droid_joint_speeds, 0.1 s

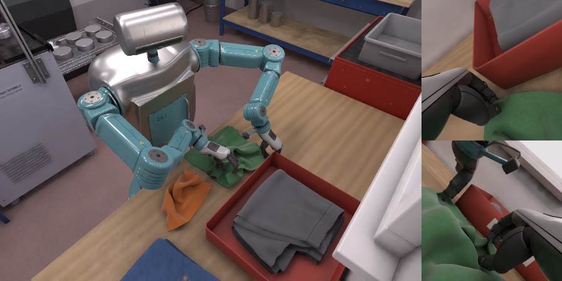R joints 100 8 -118 127 12 -97 119, 451 25 41, 42 10 -90, 88 19 44, 33, tips 15 25 124, 21 73 125, 5 74 125. L joints 99 45 -103 117 50 -81 101, 519 194 16, -10 -6 -99, -93 -36 11, 0, tips 17 -43 122, 21 -58 125, 4 -56 124. Torso joints 210. Base. Camera 806 -478 867, -45 50 -74, 74 67 0

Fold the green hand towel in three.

[-0.02, -0.03, -0.04, 0.00, -0.08, -0.07, 0.01, 0.60, 0.000, 0.000, 0.000, 0.000, 0.000, 0.000, 0.000, 0.000, 0.000, 0.00, -0.01, 0.00, -0.01, 0.00, 0.00, 0.00, 1.00, 0.000, 0.000, 0.000, 0.000, 0.000, 0.000, 0.000, 0.000, 0.000, -0.001, 0.000, 0.000, 0.00]
